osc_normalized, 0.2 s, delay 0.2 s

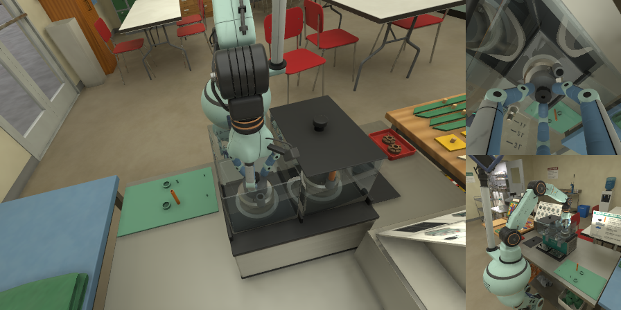R 538 -73 1008, 0 0 -100, 18 -98 0, 34, tips 0 -25 146, 21 13 146, -22 13 147. Base. Camera 868 -132 1418, -71 5 -70, 21 97 -15

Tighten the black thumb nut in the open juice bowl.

[0.000, 0.000, 0.000, 0.004, 0.012, 0.716, 0.51, 0.000, 0.000, 0.000, 0.000, 0.000, 0.000, 0.000, 0.000, 0.000, 0.000, 0.000, 0.000]
